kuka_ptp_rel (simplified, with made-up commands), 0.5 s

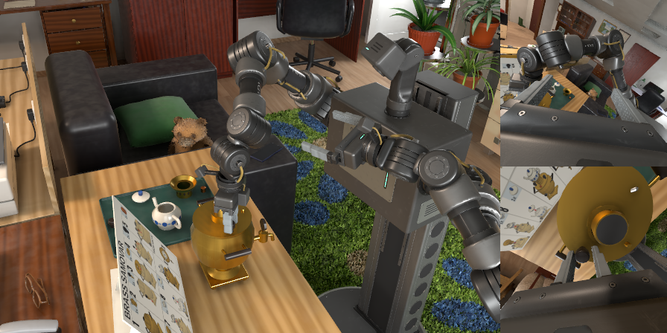R joints 131 -1 -130 89 -51 42 49, 541 -50 229, 0 0 -100, -76 -65 0, 31. L joints 98 51 -45 142 -39 -1 -32, 361 60 503, 25 -97 -7, -93 -26 28, 110. Torso joints 640. Base. Camera 1052 829 1094, -45 -70 -56, -84 54 1

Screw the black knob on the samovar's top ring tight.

R: PTP_REL {A1 0.52, A2 -0.45, A3 -1.03, A4 0.30, A5 1.47, A6 0.37, A7 -58.00}
L: PTP_REL {A1 -0.06, A2 0.15, A3 0.06, A4 0.18, A5 0.08, A6 -0.03, A7 0.04}
